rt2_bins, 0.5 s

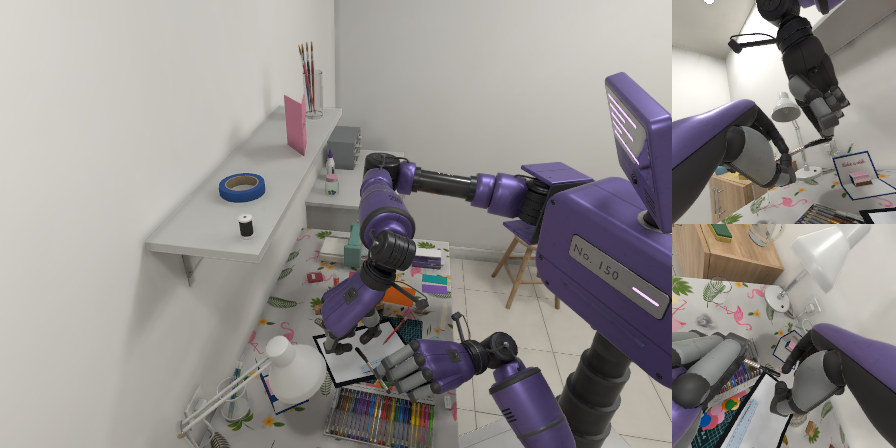R 712 -242 211, -22 -18 -96, 97 0 -23, 8, tips 29 57 195, 30 107 198, 11 76 129, -17 70 115, -37 68 105. L 697 -128 195, 83 -22 -52, -56 -27 -78, 0, tips 30 -67 196, 32 -92 198, 12 -79 110, -17 -75 98, -39 -74 89. Camera 1043 527 1149, -28 -79 -54, -94 34 -1

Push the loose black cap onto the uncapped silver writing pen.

0 132 129 123 128 128 128 255 128 131 128 129 122 128 128 128 128 128 128 128 128 128 128 128 128 128 128 128 128 255 128 128 128 128 128 128 128 128 128 128 128 128 128 128 128
